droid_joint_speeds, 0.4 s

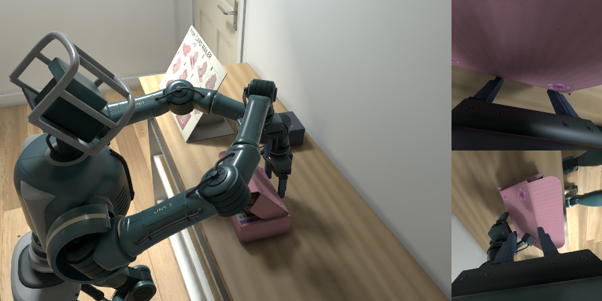R joints 118 12 -96 69 -65 94 -29, 508 -16 231, 6 8 -99, -100 6 -6, 44. L joints 104 1 -116 45 -58 79 38, 596 23 61, 0 -9 -100, 2 100 -9, 90. Torso joints 321. Base. Camera 95 -878 989, 27 74 -62, 95 -32 4

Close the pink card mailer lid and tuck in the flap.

[0.04, -0.09, -0.03, 0.02, -0.11, -0.01, -0.05, 0.58, 0.00, 0.00, 0.00, 0.01, 0.00, 0.00, 0.00, 0.18, 0.000, 0.000, 0.000, 0.000]
